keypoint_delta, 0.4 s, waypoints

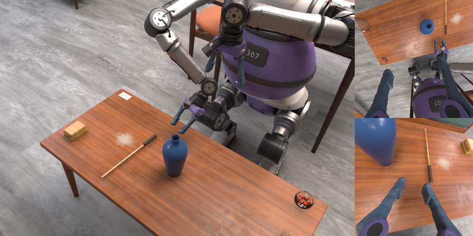R 34 973 980, -56 75 -35, -59 -6 81, 40. L 162 591 822, 0 100 0, -79 0 62, 100. Camera 1080, 2 69 73, 100 -3 0

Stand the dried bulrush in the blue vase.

R388483508555532518543534509 L500500500
